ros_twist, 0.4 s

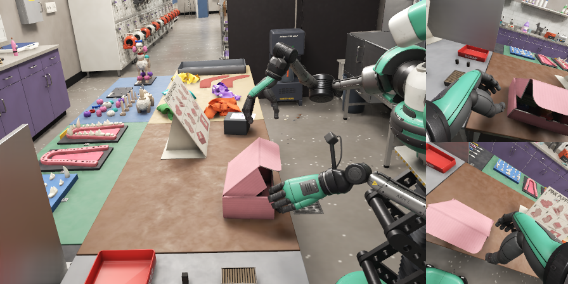R 520 -112 1047, -16 17 -97, 98 -4 -17, 70, tips 15 4 124, 21 89 125, 4 89 125, -12 90 122, -27 92 108. L 483 187 937, 38 -67 -64, -89 -46 -4, 30, tips 15 -24 125, 21 -69 126, 4 -69 125, -13 -69 121, -27 -72 109. Base. Camera 564 1059 1476, 10 -91 -40, -99 -9 -5

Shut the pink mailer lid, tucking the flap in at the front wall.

right_twist: {linear: {x: 0.091, y: 0.201, z: -0.005}, angular: {x: -0.30, y: 0.54, z: 0.18}}
right_gripper: {position: 0.070}
right_thumb: {thumb_x: 0.000, thumb_y: 0.000, thumb_z: 0.000}
right_index: {index_x: 0.000, index_y: 0.000, index_z: 0.000}
right_middle: {middle_x: 0.000, middle_y: 0.000, middle_z: 0.000}
right_ring: {ring_x: 0.000, ring_y: 0.000, ring_z: 0.000}
right_little: {little_x: 0.000, little_y: 0.000, little_z: 0.000}
left_twist: {linear: {x: 0.000, y: 0.000, z: 0.000}, angular: {x: 0.00, y: 0.00, z: 0.00}}
left_gripper: {position: 0.030}
left_thumb: {thumb_x: 0.000, thumb_y: 0.000, thumb_z: 0.000}
left_index: {index_x: 0.000, index_y: 0.000, index_z: 0.000}
left_middle: {middle_x: 0.000, middle_y: 0.000, middle_z: 0.000}
left_ring: {ring_x: 0.000, ring_y: 0.000, ring_z: 0.000}
left_little: {little_x: 0.000, little_y: 0.000, little_z: 0.000}
cmd_vel: {linear: {x: 0.000, y: 0.000}, angular: {z: 0.000}}
